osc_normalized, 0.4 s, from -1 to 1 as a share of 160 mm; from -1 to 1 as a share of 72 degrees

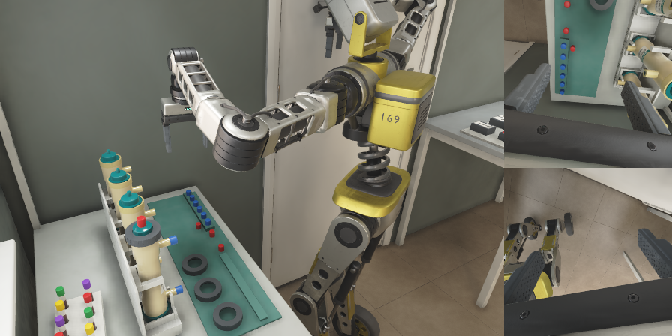R 275 -318 1226, 3 -7 -100, 13 -99 7, 110. L 335 392 1099, 7 -2 -100, 55 84 2, 84. Base. Camera -291 1003 1503, 50 -72 -48, -82 -58 1

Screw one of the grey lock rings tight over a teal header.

[0.000, 0.000, 0.000, 0.000, 0.000, 0.000, -1.00, -0.486, 0.251, -0.369, 0.002, 0.022, 0.066, -0.52, 0.000, 0.000, 0.000]
